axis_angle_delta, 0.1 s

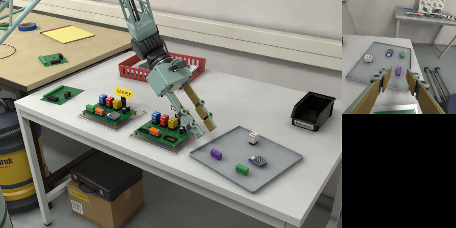R 770 -158 97, -11 -74 -66, -99 14 1, 50. Camera -172 -748 753, 70 53 -48, 60 -80 -3

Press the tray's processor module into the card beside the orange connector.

position: 1.2 -5.3 0.0; rotation: -0.24 -0.12 -0.96 2.6
